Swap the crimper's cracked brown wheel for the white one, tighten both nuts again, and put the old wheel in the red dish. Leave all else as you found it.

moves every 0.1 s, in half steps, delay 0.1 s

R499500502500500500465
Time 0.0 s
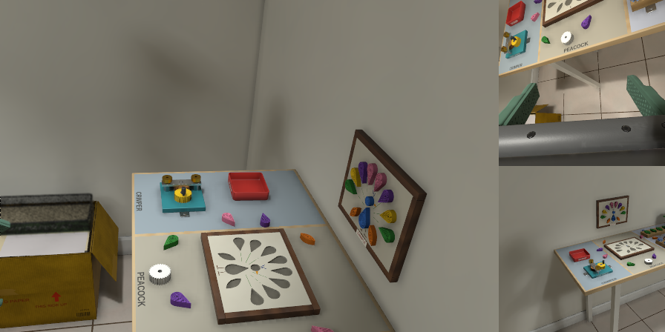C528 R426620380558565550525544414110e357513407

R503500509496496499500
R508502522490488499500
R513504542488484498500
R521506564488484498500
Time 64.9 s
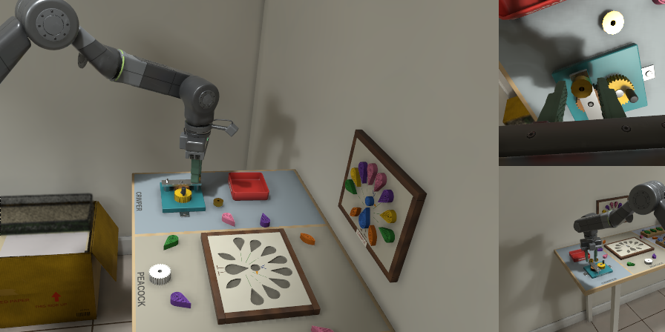C528 R483657517500600500496500400037e408554483

R498498499500592500500
R498500499500610500500
R499500497500612500500
R497498497500612500500
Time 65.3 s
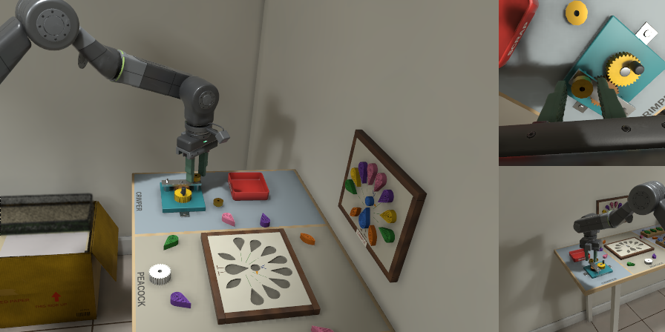C528 R483657517500600500434500425037e408554484

R497498497500614500500
R498498499500614500500
R498500499500614500500
R498500499500614500500
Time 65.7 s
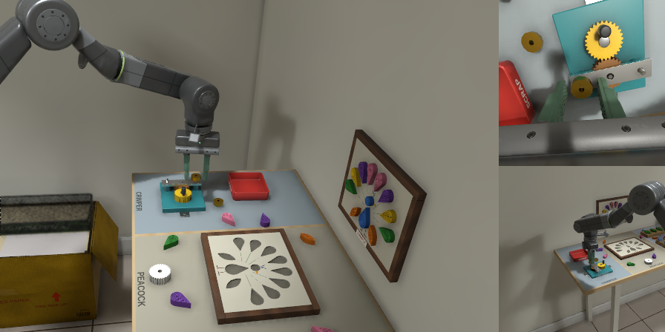C528 R483657517500600500400500502037e408554483

R499498497500614500500
R499498497500612500500
R499498497500612500500
R498498499500614500500
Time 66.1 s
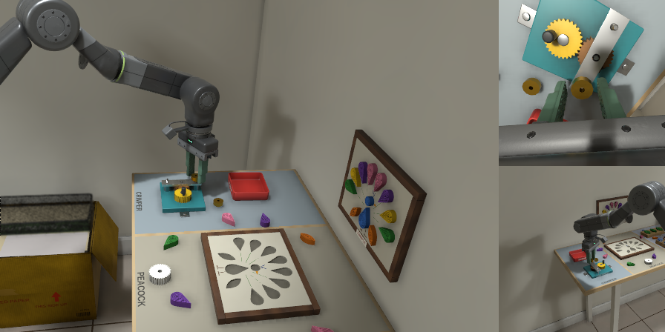C528 R483657517500600500437500578037e408554484

R498498499500614500500
R498500499501614498500
R499500497501614498500
R497498497500612500500
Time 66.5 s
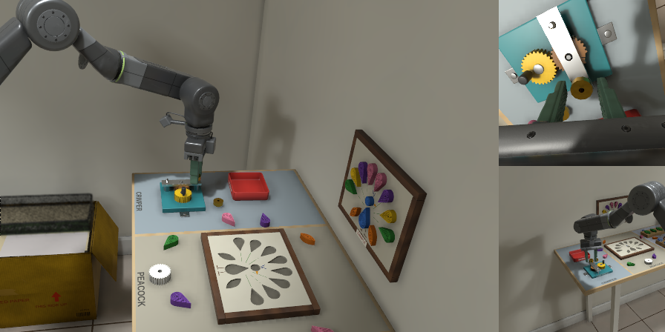C528 R483657517500600500520500598037e408554484

R498498499500612500500
R498498499501614498500
R498498499501614498500
R499498497502614501500
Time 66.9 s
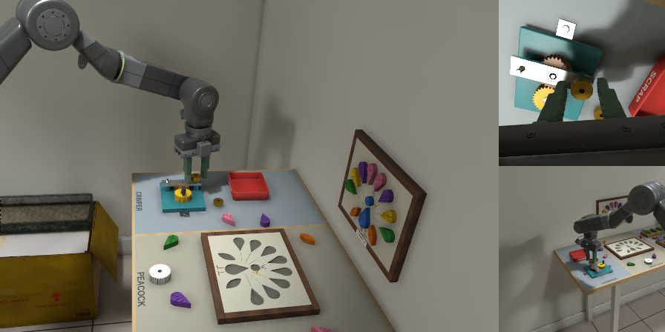C528 R483658517500600500588500548037e408554484

R499498497502614501500
R499498497500612500500
R498498499500604500476
R498498499500566500500
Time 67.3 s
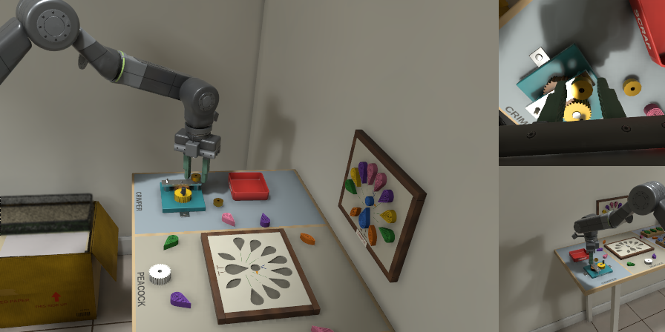C528 R483658517500600500594500465037e408554483

hold
hold
hold
hold
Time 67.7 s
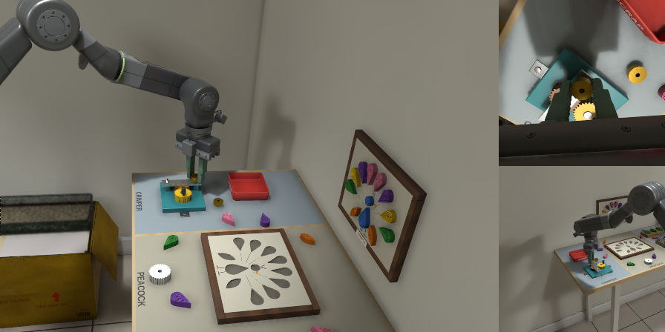C528 R483658517500600500585500447025e408554484

R499498497500492500500
R499498497501452498500
R498498499501410498500
R498498499500390500500
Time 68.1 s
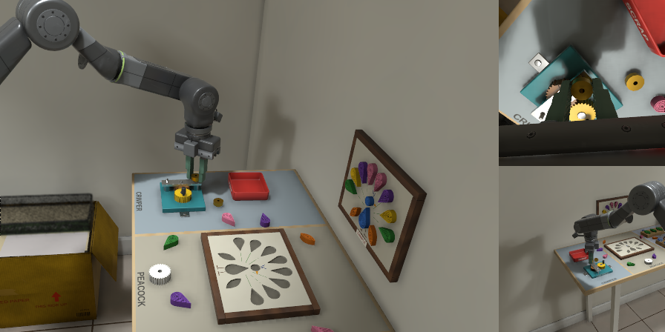C528 R483658517500600500596500471025e408554483

R498498499500386500500
R499496497500386500500
R499496497500386500500
R499496497500386500500
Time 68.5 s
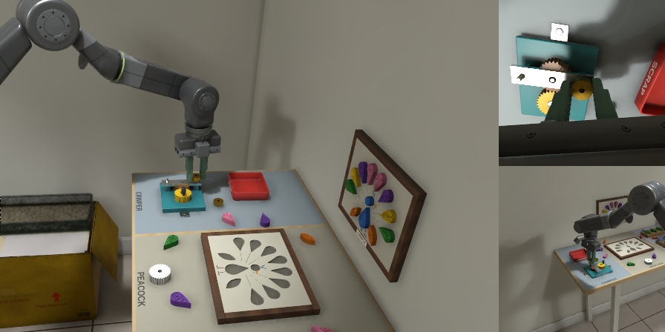C528 R483658517500600500584500554025e408554483

R498496499500388500500
R498496499500388500500
R498496499500386500500
R498494499500386500500
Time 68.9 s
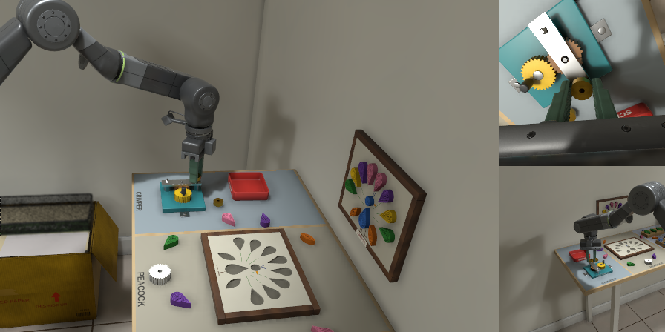C528 R483657517500600500513500599025e408554483

R498494499500386500500
R498494499500386500500
R498494499500386500500
R499494497500386500500
